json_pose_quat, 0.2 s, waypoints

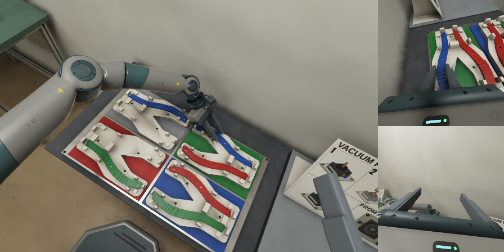R 457 -305 569, 87 50 -7, 47 -85 -24, 128. L 732 -113 19, -4 -69 -72, -100 6 0, 30. Base. Camera 290 -113 803, 46 14 -88, 49 -86 13
{"right": {"position": [0.457, -0.305, 0.569], "rotation": [0.253, -0.725, -0.102, -0.633], "gripper": 0.128}, "left": {"position": [0.732, -0.113, 0.019], "rotation": [0.272, 0.635, -0.675, 0.257], "gripper": 0.030}, "base": [0.000, 0.000, 0.000]}

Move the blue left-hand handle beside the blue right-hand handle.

{"right": {"rotation": [0.253, -0.725, -0.102, -0.632]}, "left": {"position": [0.731, -0.113, 0.027], "rotation": [0.273, 0.636, -0.675, 0.257], "gripper": 0.020}}
